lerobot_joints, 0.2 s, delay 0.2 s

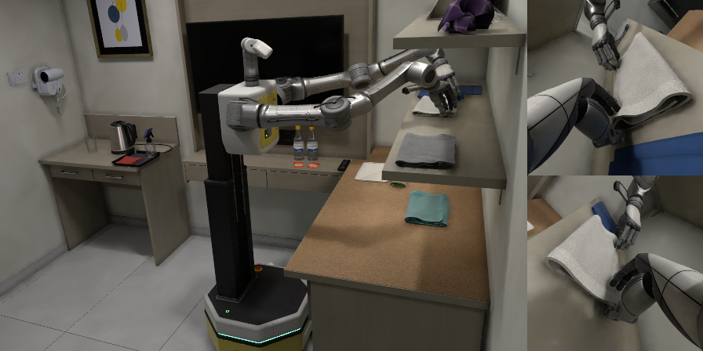R joints 89 22 -47 58 82 -58 -34, 841 84 415, 40 14 -90, 19 96 23, 40, tips 14 23 134, 25 79 136, 7 79 135, -11 79 132. L joints 83 47 -33 41 102 -80 -74, 853 328 416, 40 -13 -91, -18 96 -21, 37, tips 14 -24 134, 25 -77 136, 6 -77 135, -12 -78 131. Torso joints 748. Base. Camera 872 -1828 887, -37 86 -36, 93 37 -7
{"right_j1.pos": 89.2, "right_j2.pos": 21.8, "right_j3.pos": -47.2, "right_j4.pos": 58.3, "right_j5.pos": 82.4, "right_j6.pos": -57.9, "right_j7.pos": -33.6, "right_grip.pos": 39, "right_thumb_x.pos": 13.9, "right_thumb_y.pos": 22.5, "right_thumb_z.pos": 134.3, "right_index_x.pos": 24.7, "right_index_y.pos": 79.1, "right_index_z.pos": 135.8, "right_middle_x.pos": 6.6, "right_middle_y.pos": 79.1, "right_middle_z.pos": 135.0, "right_ring_x.pos": -11.4, "right_ring_y.pos": 79.2, "right_ring_z.pos": 131.6, "left_j1.pos": 83.3, "left_j2.pos": 47.3, "left_j3.pos": -33.4, "left_j4.pos": 40.6, "left_j5.pos": 101.8, "left_j6.pos": -80.5, "left_j7.pos": -74.1, "left_grip.pos": 36, "left_thumb_x.pos": 14.2, "left_thumb_y.pos": -23.8, "left_thumb_z.pos": 134.2, "left_index_x.pos": 25.0, "left_index_y.pos": -77.1, "left_index_z.pos": 135.7, "left_middle_x.pos": 6.2, "left_middle_y.pos": -77.3, "left_middle_z.pos": 134.9, "left_ring_x.pos": -11.5, "left_ring_y.pos": -77.5, "left_ring_z.pos": 131.2, "t1.pos": 748.5, "forward.pos": 0.0, "left.pos": 0.0, "turn_left.pos": 0.0}

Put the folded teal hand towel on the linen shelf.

{"right_j1.pos": 88.5, "right_j2.pos": 22.9, "right_j3.pos": -46.4, "right_j4.pos": 59.4, "right_j5.pos": 83.0, "right_j6.pos": -58.0, "right_j7.pos": -34.6, "right_grip.pos": 39, "right_thumb_x.pos": 13.5, "right_thumb_y.pos": 22.7, "right_thumb_z.pos": 134.2, "right_index_x.pos": 24.7, "right_index_y.pos": 78.6, "right_index_z.pos": 135.7, "right_middle_x.pos": 6.6, "right_middle_y.pos": 79.6, "right_middle_z.pos": 134.9, "right_ring_x.pos": -11.4, "right_ring_y.pos": 79.4, "right_ring_z.pos": 131.6, "left_j1.pos": 84.6, "left_j2.pos": 46.7, "left_j3.pos": -33.4, "left_j4.pos": 37.5, "left_j5.pos": 101.4, "left_j6.pos": -81.5, "left_j7.pos": -75.8, "left_grip.pos": 36, "left_thumb_x.pos": 13.7, "left_thumb_y.pos": -24.0, "left_thumb_z.pos": 134.2, "left_index_x.pos": 25.1, "left_index_y.pos": -76.7, "left_index_z.pos": 135.7, "left_middle_x.pos": 6.2, "left_middle_y.pos": -77.2, "left_middle_z.pos": 134.9, "left_ring_x.pos": -11.5, "left_ring_y.pos": -77.7, "left_ring_z.pos": 131.7, "t1.pos": 748.5, "forward.pos": 0.0, "left.pos": -0.2, "turn_left.pos": 0.0}
